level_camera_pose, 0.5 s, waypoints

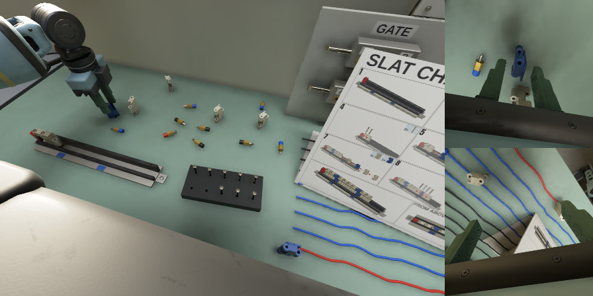R 613 279 -35, -1 100 1, -74 0 -67, 110. L -334 386 434, 0 100 0, -1 0 100, 36. Base. Head 17 54. Camera 436, 0 81 58, 100 0 0
R653570241499600501426500433110 L416596358500600500499500600036 B500500500 E500500

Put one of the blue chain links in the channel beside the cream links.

L416596358500600500499500600000 E500499
